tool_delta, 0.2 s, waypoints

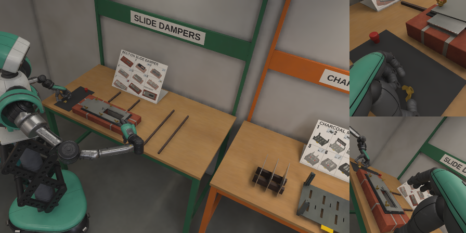R -205 1158 1165, -31 76 57, -35 -65 68, 96, tips 15 -8 124, 21 102 125, 4 103 125, -13 103 121, -27 98 105. L -702 1378 1686, 27 89 -37, -81 0 -59, 27, tips 16 -18 106, 16 -76 108, 6 -44 74, -10 -40 66, -21 -39 59. Base. Camera 1397, 5 66 75, 100 -8 0

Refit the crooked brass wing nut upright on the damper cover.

R500500500500500500501t500500500m500501500r500501501l499503498 L498500501501503498499t500500500i500500499m500500499r500500500l500500500 B500500500
